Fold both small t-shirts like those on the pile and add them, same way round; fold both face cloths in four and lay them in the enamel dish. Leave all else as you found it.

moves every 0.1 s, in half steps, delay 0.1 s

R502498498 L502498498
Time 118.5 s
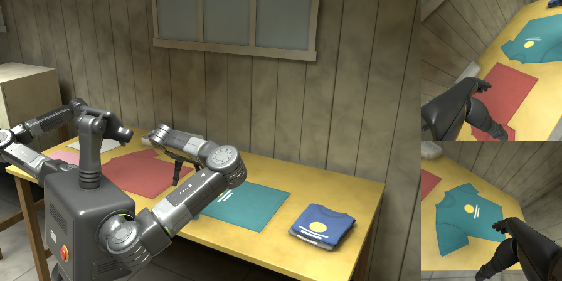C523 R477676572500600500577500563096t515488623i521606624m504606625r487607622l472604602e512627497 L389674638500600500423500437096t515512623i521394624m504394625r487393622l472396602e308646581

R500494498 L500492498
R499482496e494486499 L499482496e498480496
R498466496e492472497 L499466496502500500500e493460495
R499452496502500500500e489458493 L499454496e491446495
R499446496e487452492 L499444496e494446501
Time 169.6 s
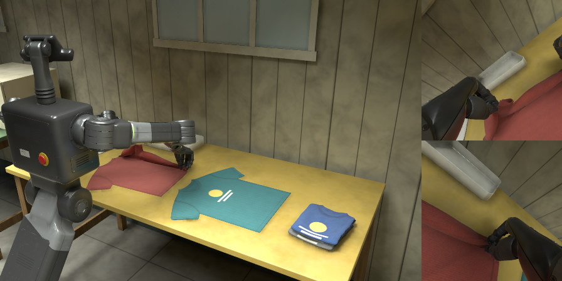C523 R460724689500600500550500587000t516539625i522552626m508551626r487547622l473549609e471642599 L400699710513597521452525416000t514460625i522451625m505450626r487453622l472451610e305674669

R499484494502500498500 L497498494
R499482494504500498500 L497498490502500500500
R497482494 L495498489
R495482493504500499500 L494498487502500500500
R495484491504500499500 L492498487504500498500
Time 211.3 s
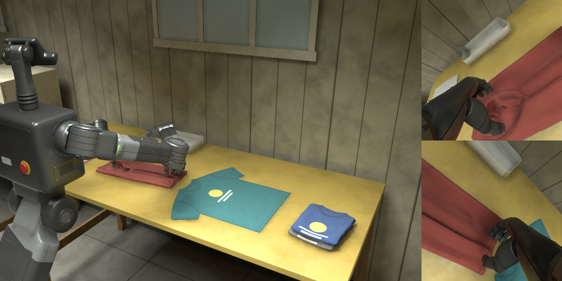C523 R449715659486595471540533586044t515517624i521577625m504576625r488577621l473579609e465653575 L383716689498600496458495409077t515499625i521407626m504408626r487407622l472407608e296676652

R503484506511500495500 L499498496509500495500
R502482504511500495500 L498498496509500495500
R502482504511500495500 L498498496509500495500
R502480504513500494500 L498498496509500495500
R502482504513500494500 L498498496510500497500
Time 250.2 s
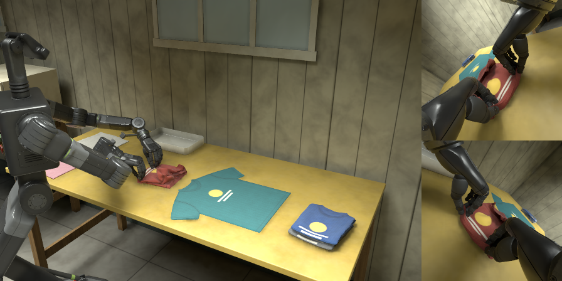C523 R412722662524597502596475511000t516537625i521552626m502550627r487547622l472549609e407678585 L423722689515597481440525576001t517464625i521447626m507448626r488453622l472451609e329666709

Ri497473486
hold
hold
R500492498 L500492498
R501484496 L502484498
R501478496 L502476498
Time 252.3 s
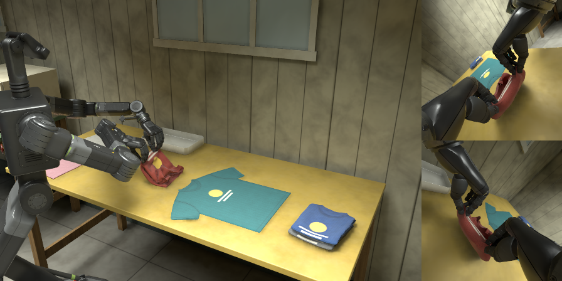C523 R418697659524597504596476517000t516537625i521552626m503551627r487547622l472549609e417668583 L427697687516597482435524572001t516463625i521447626m503449626r488453622l472451609e329655715

R509478493 L505478493500498500500
R507480493502498500500 L503482494500498500500
L503488494500498500500
R501494496
hold
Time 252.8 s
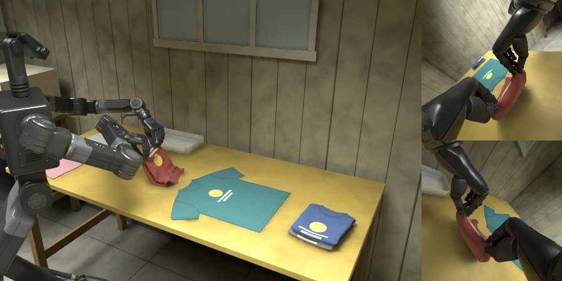C523 R420693659524597505595476519000t516537625i521552626m503551627r487547622l472549609e419666582 L428693686517597482434525571001t516463625i521447626m503449626r488453622l472451609e329654715

R500498498
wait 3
R501488496500498500500 L500488498500498500500
R503478496500496500500 L500478498500496500500
R505470495500496500500 L500470498502496500500
R505470495500494500500 L499468496502496500500
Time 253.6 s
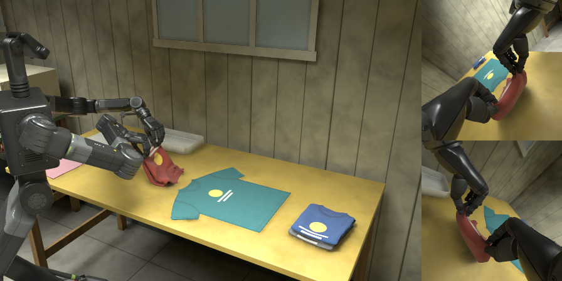C523 R421691658524597505595475520000t516537625i521552626m503551627r487547622l472549609e421665581 L428691686517597482433525570001t516463625i521447626m503449626r488453622l472451609e329653716

R507468493500494500500 L501468496500494500500
R509466493500494500500 L503464496500492500500e499480508
R511462493500492500500 L503462494500492500500e499478508
R513460492500490500500 L505462493500492500500
R515460490500490500500 L505462493500490500500
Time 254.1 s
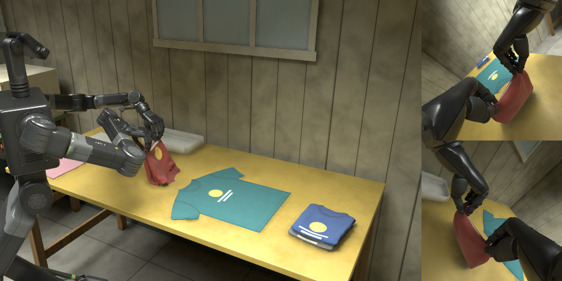C523 R423683658524597506593476526000t516537625i521552626m503551627r487547622l472549609e424661579 L429683686518597483429525566001t516463625i521447626m503448626r488453622l472451609e329648717

R517462490500490500500 L505462493500488500500
R519462490500488500500e522476483 L507460491500488500500
R521462489500488500500e523474479 L509462491500488500500
R525464489500486500500 L509464489500486500500
R525468489500486500500 L509466489500486500500
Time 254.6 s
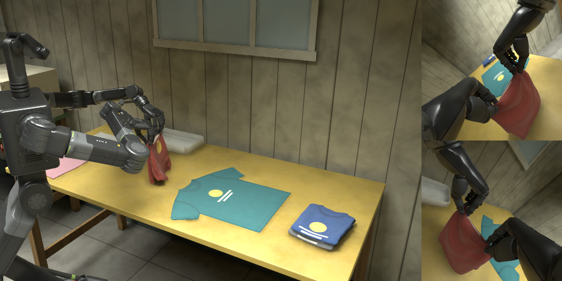C523 R428673656523597509590476535000t516537625i521552626m503551627r487547622l472549609e429655574 L431674684519597485422525558001t516463625i521447626m503448626r488453622l472451609e329644718

R526472487500484500500 L511470489502484500500
R528472486500484500500 L513472488502482500500
R532474486500482500500 L512474486500482500500
R534474485502480500500 L514474486500482500500
R538474485502480500500 L516474484500480498500
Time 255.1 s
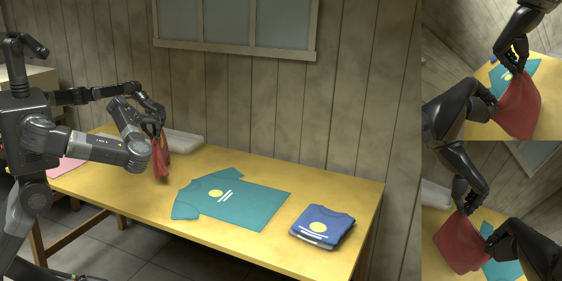C523 R436667653521597511584476548000t517537625i521552626m503550627r487547622l472549609e434652565 L434667682521597488415524546001t515463625i521447626m503448626r488453622l472451609e331640719

R538476485500480500500 L518476482500478498500
R542476482500478500500 L520476479500478500500e518478498
R544478482500476500500 L520478479500478500500e524478495
R546480484500476500500 L522478479502476500500
R546482484500476500500 L523480477502474500500
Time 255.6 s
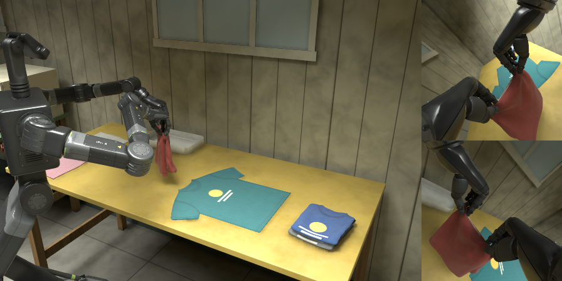C523 R446661650519597515573476564000t517537625i521552626m503550627r487547622l472549609e437648553 L440662678523597492407525529001t515463625i521447626m503448626r488453622l472451609e336636718

R548482484502476500500 L523482477500476500500
R548482484502476500500 L523482477500476500500
R547484486500476500500 L523486475500476500500
R547486486500476500500 L523486475500474500500
R547488486502476500500 L523488475500476500500
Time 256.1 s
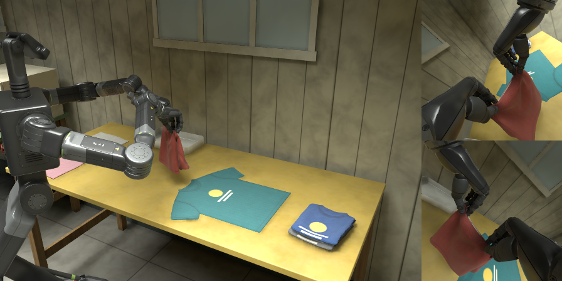C523 R459658647515597519558476578000t517537625i521552626m503550627r487547622l472549609e438645544 L446658673524597498403524508001t514463624i521447626m503448626r487453622l472451609e345634713

R545490488502476500500e503484479 L523490477500476498500
R541490489502478500500 L523492477502478498500
R539492491500480500500 L521494477502478500500
R537494491500480500500 L520494479500480500500
R533496492500482500500 L520496479500482500500
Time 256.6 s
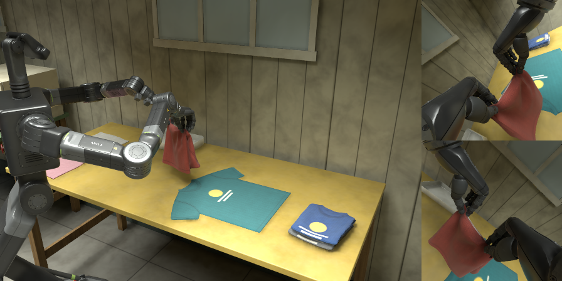C523 R470656644510597522542476588000t517537625i521553626m503550627r487547622l472549609e439642541 L453656667524597503404525489000t514463624i521448626m503448627r487453622l472451609e354633707

R529496492500484500500 L518496482500484500500
R526496495500486500500 L514496484500486500500
R516496498 L507496491500490500500
R504496499500496498500
hold
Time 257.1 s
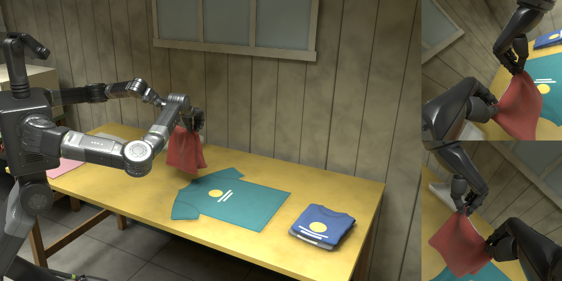C523 R477656643507597523531476592000t518537625i521553626m503550627r487547622l472549609e439641542 L457656663524597505406524477000t514463624i521448626m503448627r487453622l472451609e360633702

hold
R496498501
hold
hold
R496498501 L496498502
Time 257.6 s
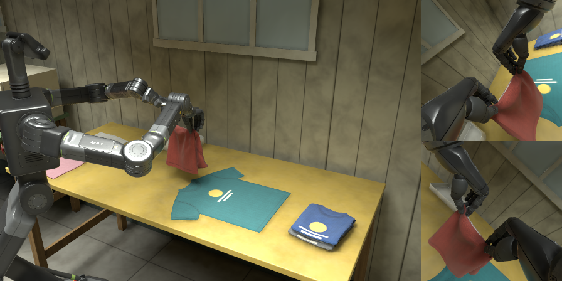C523 R477656643508597523531476592000t518537625i521553626m503550627r487547622l472549609e439641542 L457656663524597505406524477000t514463624i521448626m503448627r487453622l472451609e360633702

R494498501
L496498501
hold
R498498500
hold
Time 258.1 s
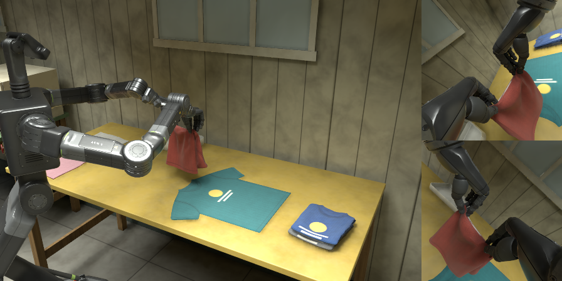C523 R476656643508597523531476592000t518537625i521553626m503550627r487547622l472549609e439641542 L456656664524597505406524477000t514463624i521448626m503448627r487453622l472451609e360633703

hold
hold
hold
hold
hold
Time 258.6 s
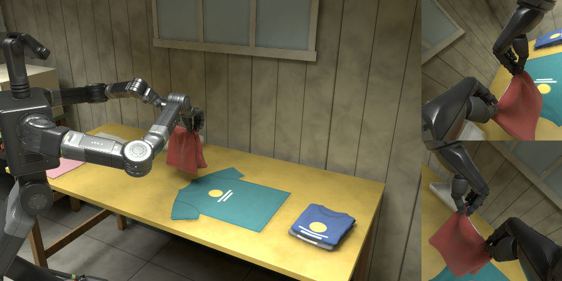C523 R476656643508597523531476592000t518537625i521553626m503550627r487547622l472549609e439641542 L456656664524597505406524477000t514463624i521448626m503448627r487453622l472451609e360633703

hold
B501498500
B502495501
B504490502
B506484502
B509478503
B511473504
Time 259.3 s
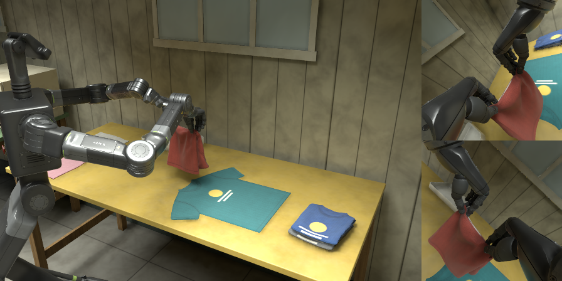C523 R480656641508597522530476592000t518537625i521553626m503550627r487547622l472549609e445641538 L460656661524597505406525477000t514463624i521448626m503448627r487453622l472451609e365633698

B513468504
B514463505
B516460506
B518455507
B519452507
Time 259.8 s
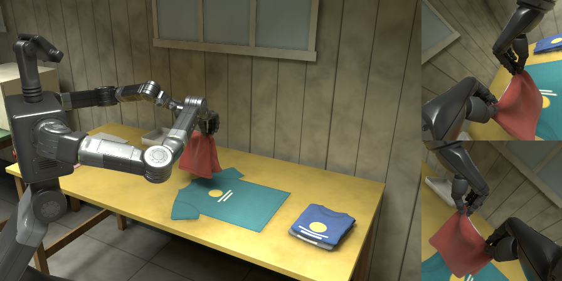C523 R496656630508597523528476593000t518537625i521553626m503550627r487547622l472549609e464641527 L475656651524597506406524475000t514463624i521448626m503448627r487453622l472451609e380633685

B521448507
B523445508
B524441509
B524440509
B525438509
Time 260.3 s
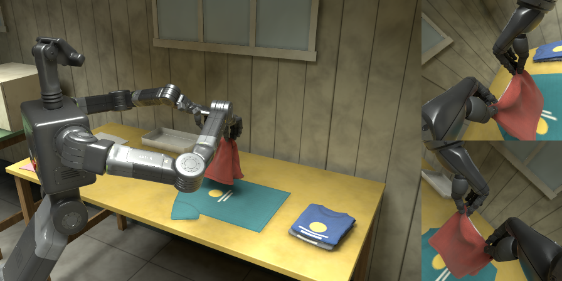C523 R521656616507597523526476594000t518537625i521553626m503550627r487547622l472549609e492641511 L499656635523597507407524472000t513463624i521448626m503448627r487453622l472451609e403633667

B525437509
B526436509
B527435509
B527433510
Rt504546473 B526435510
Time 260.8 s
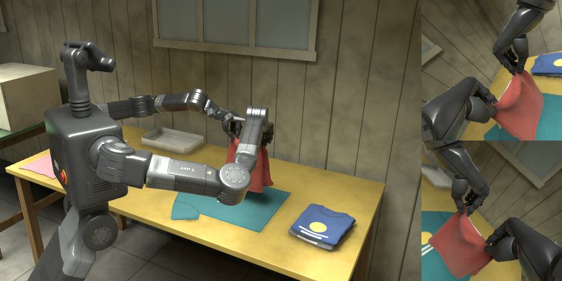C523 R550656599506597523522476594000t518537625i521553626m503550627r487547622l472549609e525641493 L528656618523597508408524469000t513463624i521448626m503448627r487453622l472451609e431633646

B526435509
R494496501500500500500 B526435509
B525437509
B525439509
B523443508
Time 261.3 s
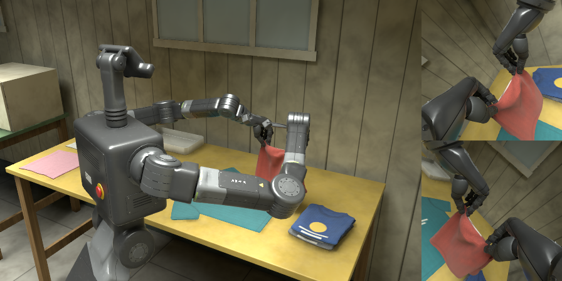C523 R580656584505597524519476595000t518538625i521553626m503550627r487547622l472549609e558641477 L557656602523597509409524466000t513463624i521448626m503448627r487453622l472451609e459633626

B522445508
B521448508
B520452507
B518455506
B516459506
